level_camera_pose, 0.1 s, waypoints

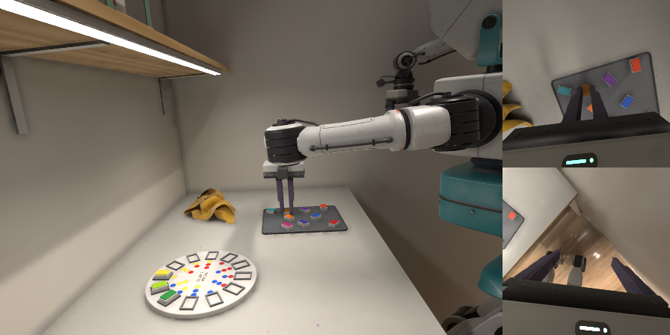R 536 168 1104, 0 100 0, 85 0 52, 128. L 91 362 975, 2 99 10, 98 0 -21, 19. Camera 1165, -2 21 98, 100 8 0
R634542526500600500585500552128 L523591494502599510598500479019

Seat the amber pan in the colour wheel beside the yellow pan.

R634542526500600500586500552128 L523586493503599510598499480014
